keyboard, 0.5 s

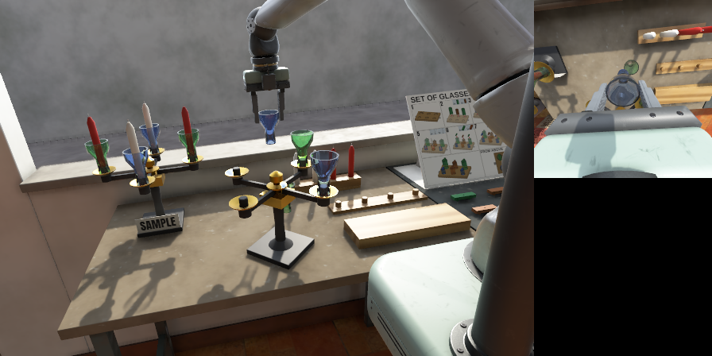R -11 210 889, 0 100 1, 98 0 18, 55. Base. Camera 488, -3 40 92, 100 7 0

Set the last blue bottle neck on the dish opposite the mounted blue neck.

> a68 r6 s103 x4
